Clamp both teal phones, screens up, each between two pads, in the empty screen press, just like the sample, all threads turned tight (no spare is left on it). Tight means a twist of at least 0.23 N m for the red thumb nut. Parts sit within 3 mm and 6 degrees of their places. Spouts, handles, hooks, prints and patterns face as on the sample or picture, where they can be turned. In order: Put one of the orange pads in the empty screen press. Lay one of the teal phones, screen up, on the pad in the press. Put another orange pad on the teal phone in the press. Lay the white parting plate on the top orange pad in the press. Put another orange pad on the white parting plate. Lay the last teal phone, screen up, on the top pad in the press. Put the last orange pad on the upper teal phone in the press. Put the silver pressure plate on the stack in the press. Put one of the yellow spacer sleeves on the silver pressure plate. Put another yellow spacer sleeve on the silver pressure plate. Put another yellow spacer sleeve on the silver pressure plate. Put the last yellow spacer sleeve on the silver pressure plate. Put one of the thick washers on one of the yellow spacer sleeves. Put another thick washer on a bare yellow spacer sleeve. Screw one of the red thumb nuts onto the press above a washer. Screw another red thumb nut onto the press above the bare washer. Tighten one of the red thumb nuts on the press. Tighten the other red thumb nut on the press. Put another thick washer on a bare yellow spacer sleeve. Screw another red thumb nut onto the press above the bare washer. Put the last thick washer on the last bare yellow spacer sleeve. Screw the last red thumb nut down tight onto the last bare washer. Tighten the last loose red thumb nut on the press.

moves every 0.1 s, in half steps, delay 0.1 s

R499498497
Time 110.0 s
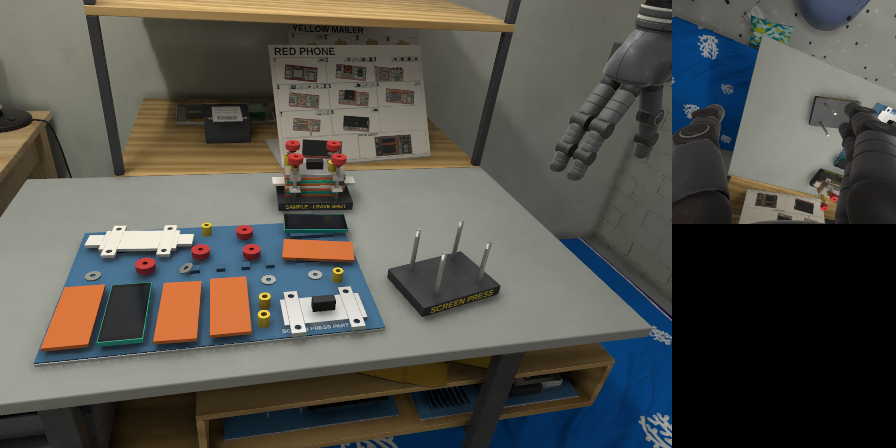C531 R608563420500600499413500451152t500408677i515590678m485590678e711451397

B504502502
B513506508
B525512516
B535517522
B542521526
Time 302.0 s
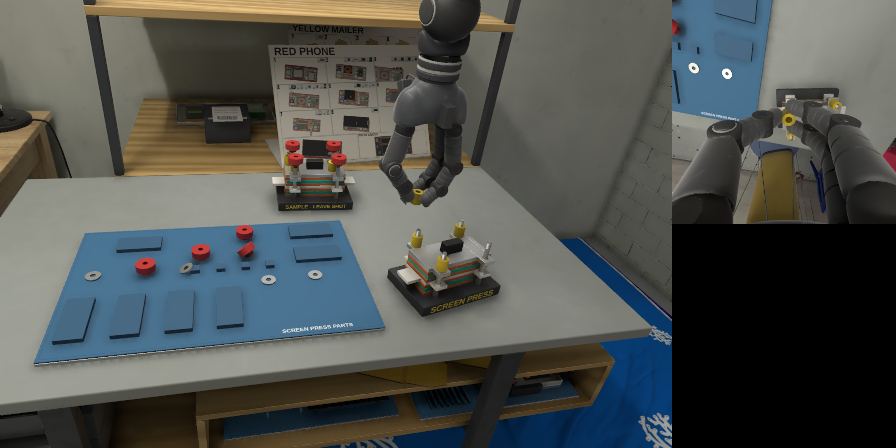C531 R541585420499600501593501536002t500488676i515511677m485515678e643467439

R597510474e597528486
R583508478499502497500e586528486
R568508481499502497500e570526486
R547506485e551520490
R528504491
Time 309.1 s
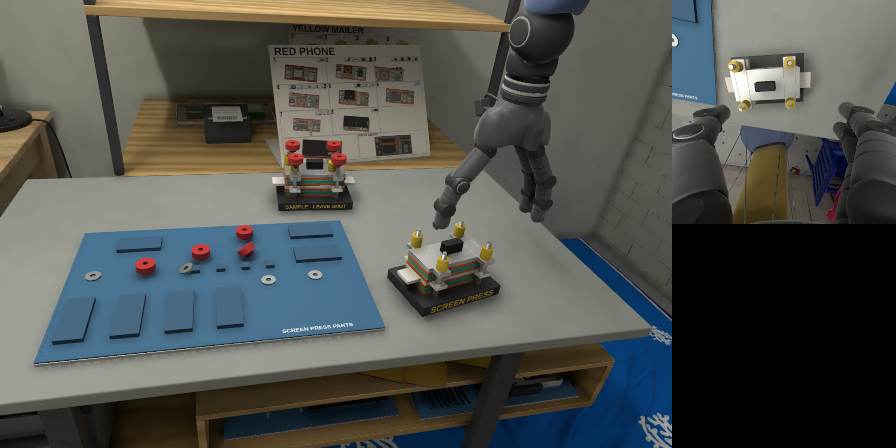C531 R566587413500600500595500533140t500418677i515580679m485580679e668474434

R403496501500506500500t500507500i500488500m500489500e401478521
R392498501500508500500t500506500i500488500m500488500e393484520
R387500501502510501500t500506500i500488500m500488500e392488518
R389502502501510503500t500507500i500488500m500488500e392496513
R392514501501510503500t500507500i500488500m500488500e395504512
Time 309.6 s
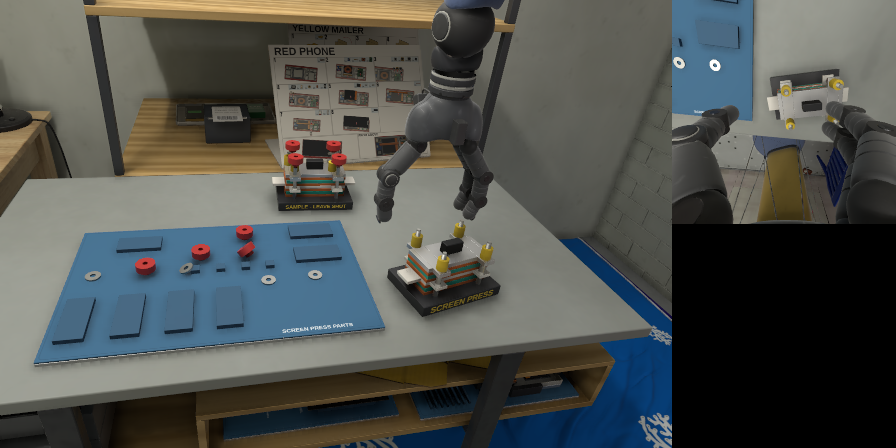C531 R540588414501600500597499526112t500429677i515563678m485564678e641468439

R393530502501510503500t500508500i500488500m500488500
R401550502501510503500t500509500i500488498m500488499
R412566501501510503500t500509500i500488493m500488494
R424576501502510501500t500510499i500488487m500488488
R436578501502508501500t500510500i500487485m500487484e424550508
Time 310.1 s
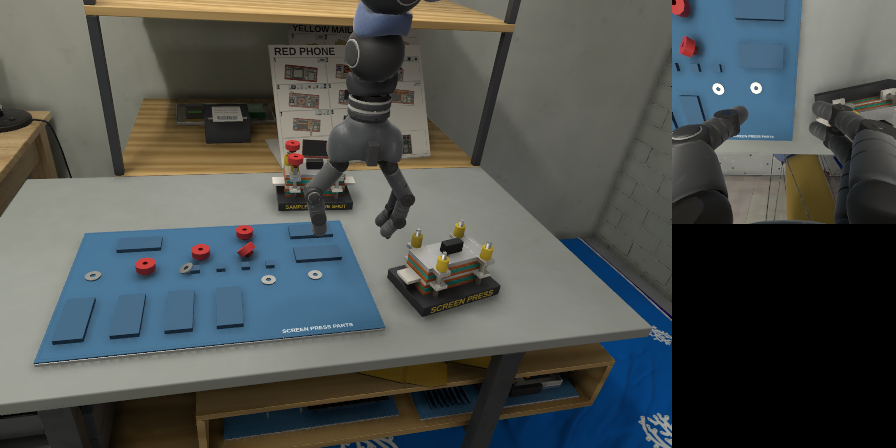C531 R514600416501600500599499517079t500442677i515543673m485544674e612472442

R445572499501506503500t500510498i500489489m500489488e440546505
R456558501501506503500t500512491i500491495m500490494
R469540501t500512486i500498498m500498498
R481524501t500512485i500497500m500497500
R490514497t500510490i500498500m500498500
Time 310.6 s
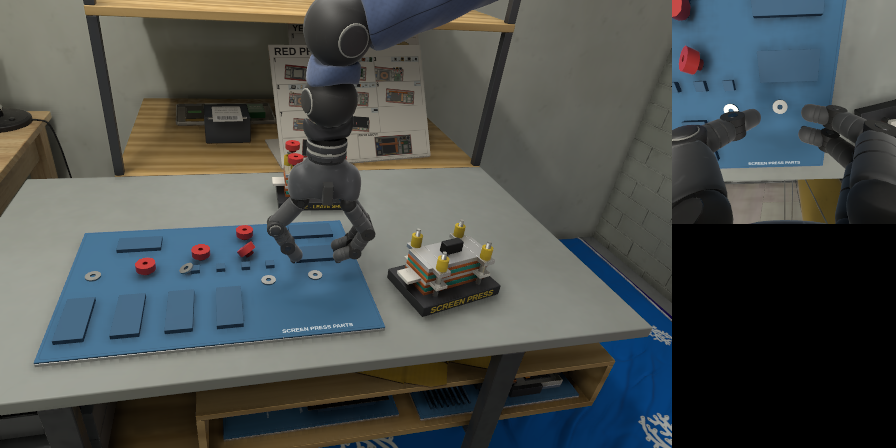C531 R502616417501600500599499512047t500461666i515530660m485530660e596483443

Rt500508496
R499500497t500498504
Rt500497504i500497499m500497499
Rt500499499i500499500m500499500
Rt500502496i500501500
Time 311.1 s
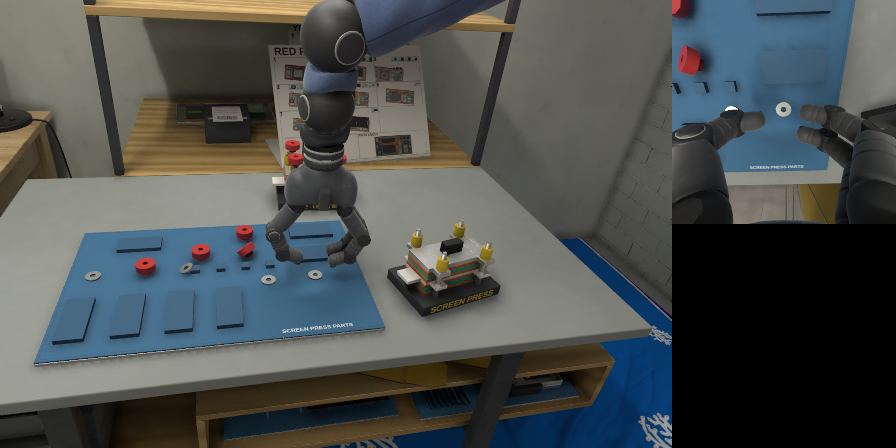C531 R501617416500600500599500512039t500465662i515527660m485527660e594484444

Rt500502497i500501500m500501500
Rt500504499
hold
hold
R499498497500502500500
R499502497
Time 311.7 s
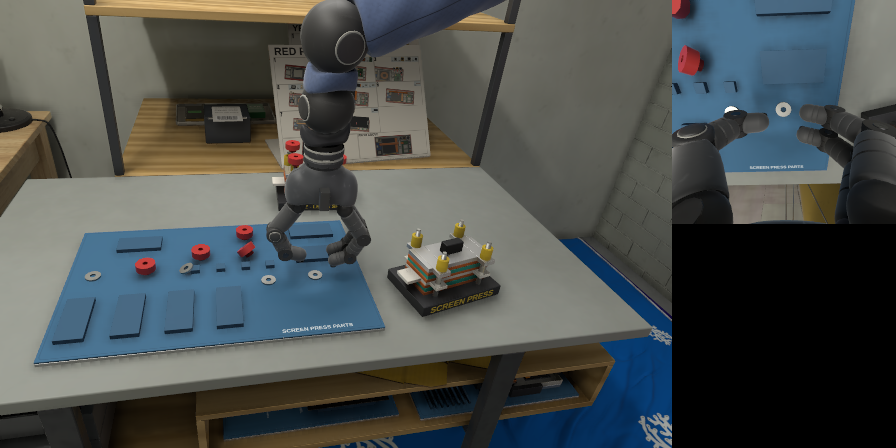C531 R501617416500600500599500512034t500471659i515527660m485527660e595484444

R499506497
R499508497
R498508499
R499508497
R499510497
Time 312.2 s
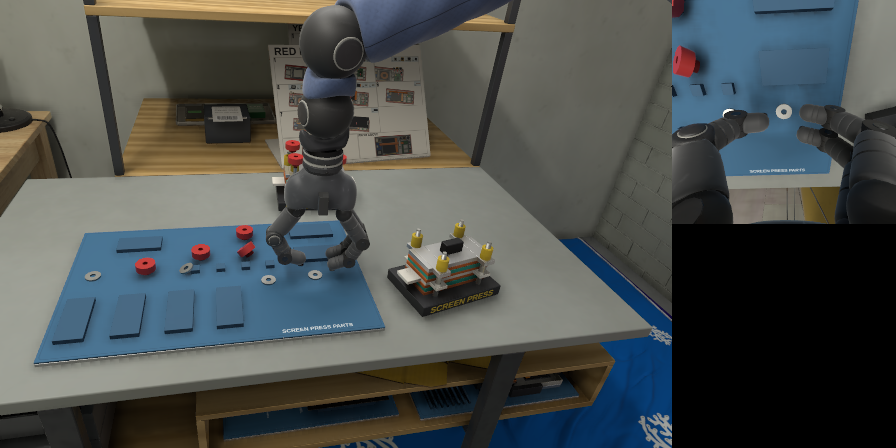C531 R501620416500600500599500511034t500471659i515527660m485527660e594486444

R501510498
R501508498
R499508497
R499508497
R499508497
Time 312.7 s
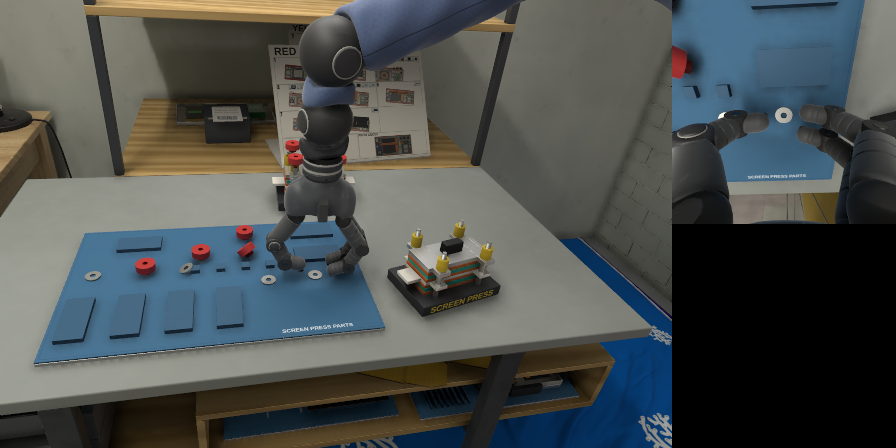C531 R501623416500600500599500511034t500471659i515527660m485527660e594488444

R499508497
R499508497
R499508497
R499508497
R499506497
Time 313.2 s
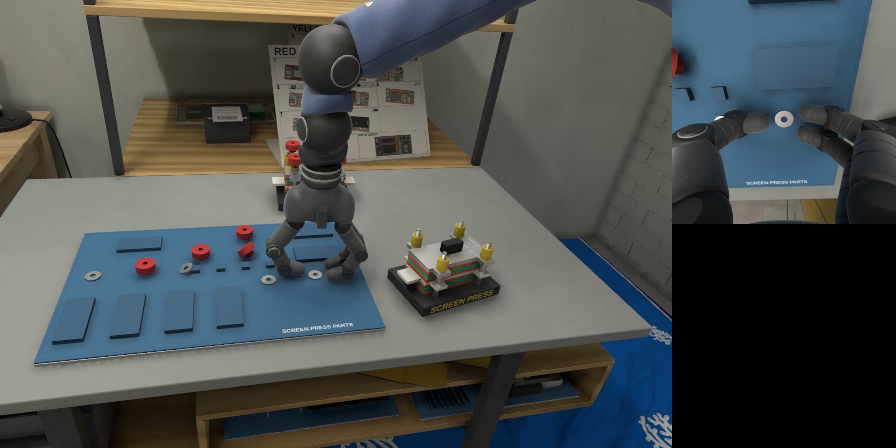C531 R501625416500600500599500511034t500471659i515527660m485527660e593490444

hold
R499498497
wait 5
Rt500505500i500495500m500495500
hold
hold
R502500497t500503500i500495500m500495500
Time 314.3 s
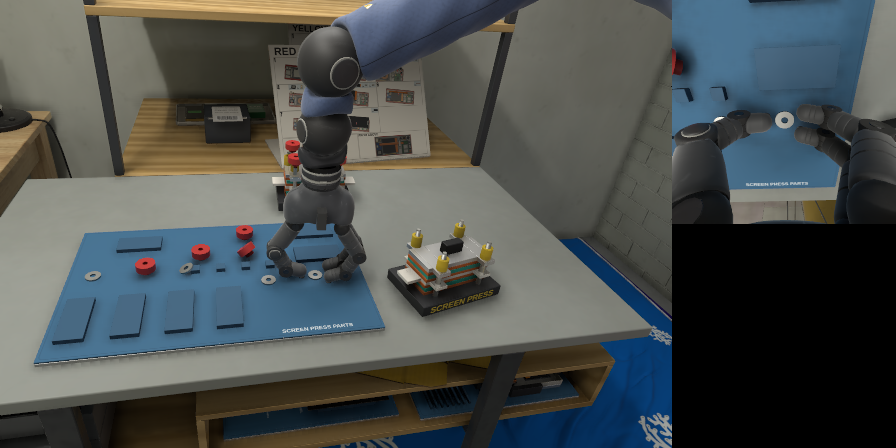C531 R501626416500600500599500511026t500475659i515523660m485523660e593490445

Rm500495500
Rt500503500i500496500
Rt500504500i500495500m500495500
Rt500504500m500496500
Rt500504500i500496500m500495500
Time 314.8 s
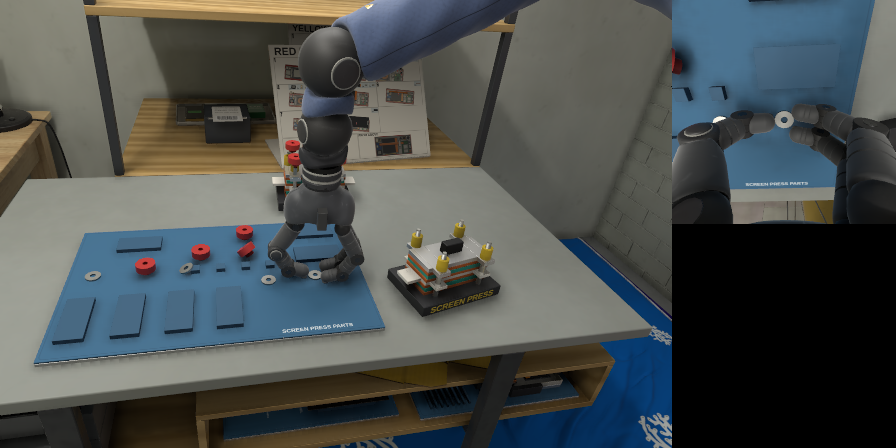C531 R501626416500600500599500511017t500478659i515517660m485517660e593490445

Rt500504500i500495500m500495500
Rt500504500
Rt500499500i500501500m500501500
R501500498t500501499i500499499m500499499
Rt500503498i500498499m500498499
hold
